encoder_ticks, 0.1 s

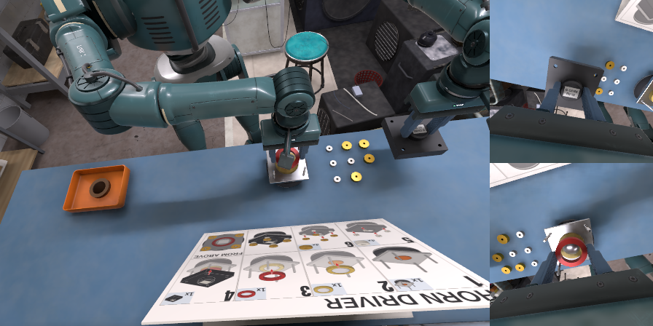R joints 94 -4 -97 67 -84 86 -89, 476 86 84, 0 -1 -100, -36 -93 1, 57. L joints 88 44 -77 65 84 -100 0, 571 342 130, -1 0 -100, -35 -94 0, 41. Torso joints 379. Base. Camera 705 -56 587, -45 8 -89, 41 90 -13
3121,2001,948,2811,1094,3023,1040,57,3050,2544,1168,2788,3003,910,2052,41,379,0,0,2048

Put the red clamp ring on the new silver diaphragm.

3113,2004,944,2813,1088,3016,1041,47,3050,2544,1168,2789,3003,910,2052,25,379,0,0,2048
